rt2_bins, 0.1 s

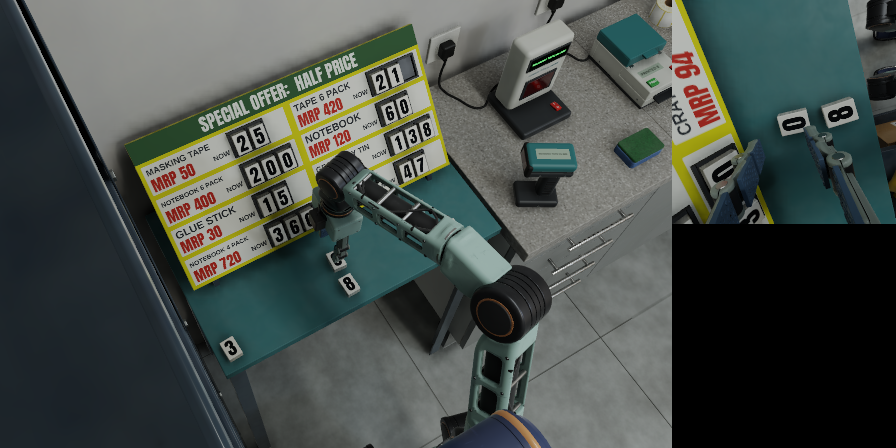R 526 104 82, 8 2 -100, -99 -13 -8, 50. Base. Camera -84 331 1334, 45 -17 -87, -33 -94 2

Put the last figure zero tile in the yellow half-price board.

0 127 127 124 128 130 127 163 128 128 128
